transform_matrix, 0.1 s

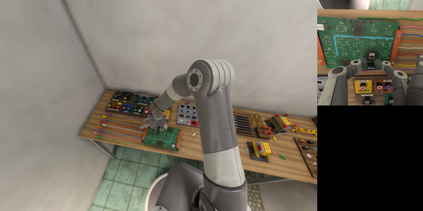R 373 381 81, 0 3 -100, -22 98 3, 23, tips 0 -24 176, 30 124 157, 0 22 178, -30 124 158. Base. Head 26 53. Camera 5 191 930, 53 26 -80, 44 -90 0
matrix: -0.976 -0.217 -0.005 0.373 -0.217 0.976 0.029 0.381 -0.002 0.029 -1.000 0.081; gripper: 0.023; thumb: 0.000 -0.024 0.176; index: 0.030 0.124 0.157; middle: 0.000 0.022 0.178; ring: -0.030 0.124 0.158
base: 0.000 0.000 0.000
head: 0.457 0.934

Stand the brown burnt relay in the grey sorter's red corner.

matrix: -0.976 -0.217 -0.007 0.368 -0.218 0.975 0.033 0.386 0.000 0.034 -0.999 0.058; gripper: 0.024; middle: 0.000 0.023 0.178; ring: -0.030 0.125 0.157
head: 0.454 0.934
